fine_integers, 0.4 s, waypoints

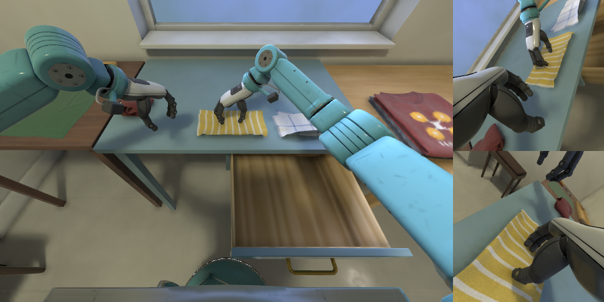R 632 -17 805, 1 0 -100, -2 100 0, 49, tips 15 15 124, 21 79 126, 4 77 125. L 535 178 897, 0 0 -100, -82 57 0, 46, tips 15 -16 124, 21 -77 125, 4 -78 125. Base. Head 0 54. Camera 204 0 1209, 58 0 -81, 0 -100 0
63247,-1723,80506,-255,31347,-5,4855,1545,1488,12447,2130,7950,12559,438,7736,12511,53506,17844,89713,14535,-27830,9,4635,1522,-1602,12434,2084,-7722,12547,417,-7753,12518,0,0,0,-7,9487

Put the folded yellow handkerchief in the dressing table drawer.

63240,-2689,79725,-194,31417,-226,3581,1547,2127,12449,2122,7215,12579,443,6973,12526,53578,17828,89694,14533,-27826,0,4653,1544,-1584,12427,2060,-7802,12520,412,-7803,12540,-9,-5,-2,15,9478
